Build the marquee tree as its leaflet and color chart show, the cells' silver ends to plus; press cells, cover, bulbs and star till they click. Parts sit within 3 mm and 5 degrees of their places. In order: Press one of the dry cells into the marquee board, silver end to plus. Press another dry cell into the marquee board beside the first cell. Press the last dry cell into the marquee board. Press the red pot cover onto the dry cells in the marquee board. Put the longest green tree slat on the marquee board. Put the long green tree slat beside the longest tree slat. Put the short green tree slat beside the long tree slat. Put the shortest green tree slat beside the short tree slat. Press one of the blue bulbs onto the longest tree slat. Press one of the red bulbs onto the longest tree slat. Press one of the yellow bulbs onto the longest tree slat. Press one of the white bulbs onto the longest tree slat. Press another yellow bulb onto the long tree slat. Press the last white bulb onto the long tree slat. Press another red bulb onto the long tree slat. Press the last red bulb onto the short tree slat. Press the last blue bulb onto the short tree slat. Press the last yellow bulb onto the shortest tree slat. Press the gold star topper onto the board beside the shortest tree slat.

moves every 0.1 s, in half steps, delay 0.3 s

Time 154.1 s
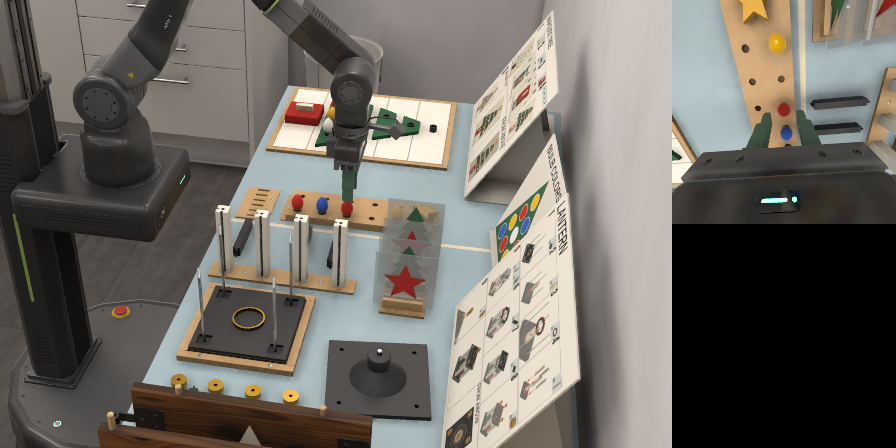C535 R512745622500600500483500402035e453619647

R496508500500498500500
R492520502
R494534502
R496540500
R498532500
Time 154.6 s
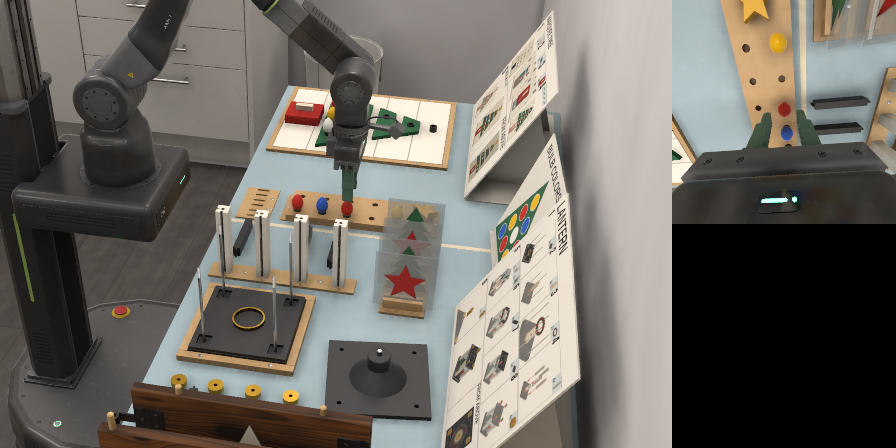C535 R512746623500600500483500401035e454619647

R498520500
hold
R498502500
R498498500500500500464
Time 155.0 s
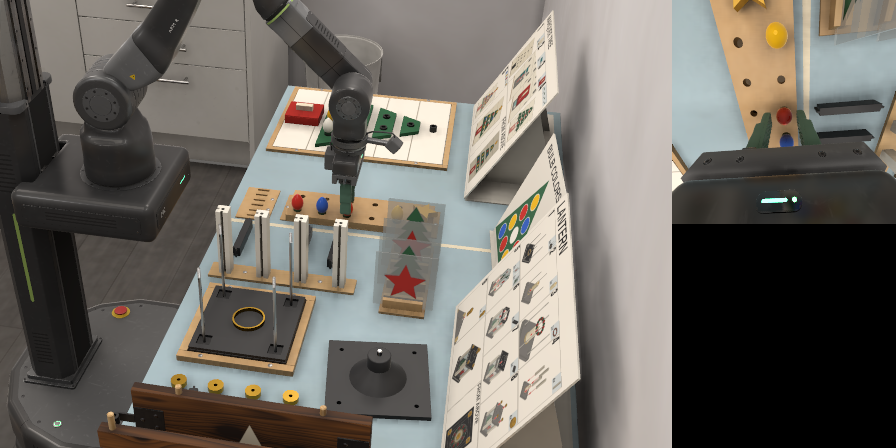C535 R512753623500600500483500401035e458622646

hold
R498500500
hold
hold
hold
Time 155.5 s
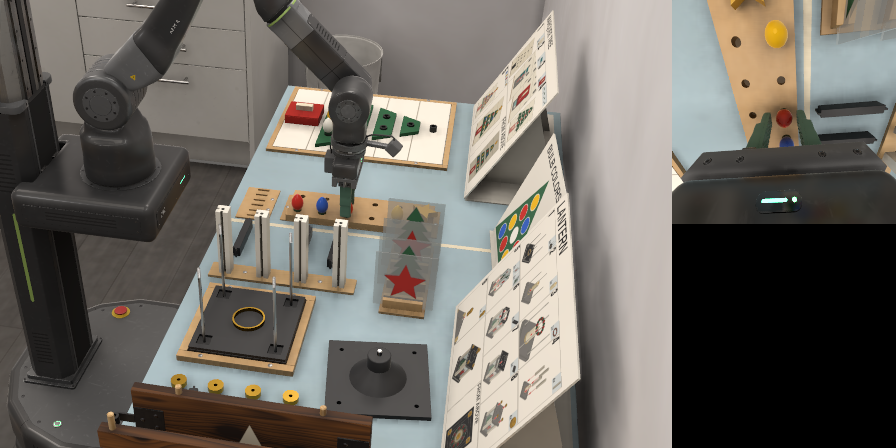C535 R512754623500600500483500401035e459623646

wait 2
R498482502
R500464504
R499446522
R501438544
R504448574
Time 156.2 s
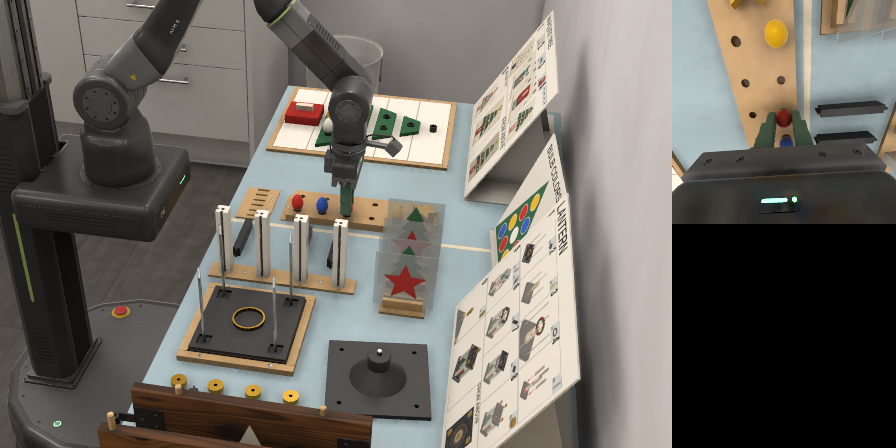C535 R512753623500600500483500401022e458622646

R506464596
R505480606
R505486608
R505490608502500500500
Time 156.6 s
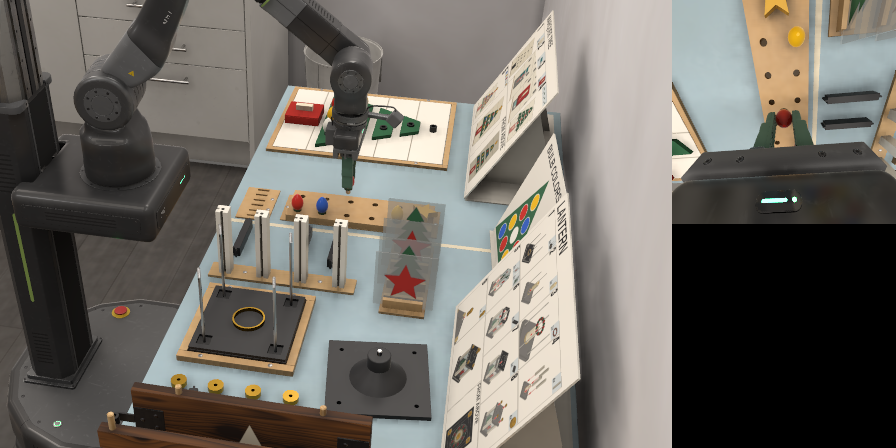C535 R512742632500600500483500401022e451617652

R505490610
R505490610
R505490608
R507490608
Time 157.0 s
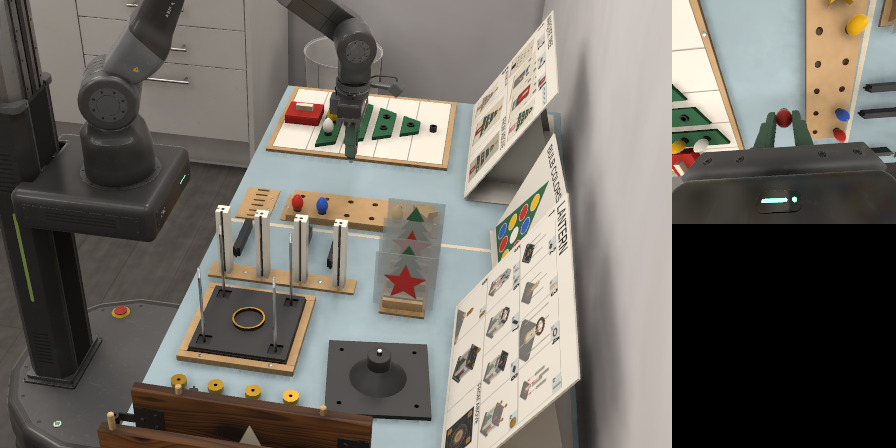C535 R514738655500600499483499401022e448615662

R507490608
R505492608
R505500604
R506518592
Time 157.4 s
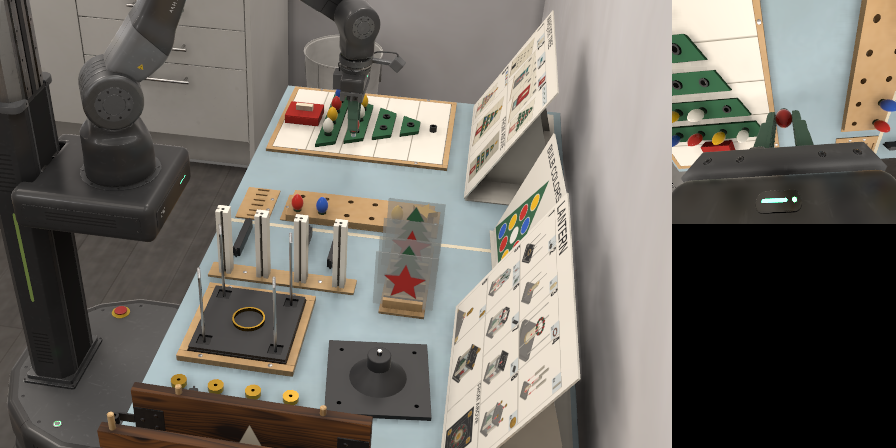C535 R515737679500600499483499401022e447616673

R504532576
R501536546
R500530516
R498516500
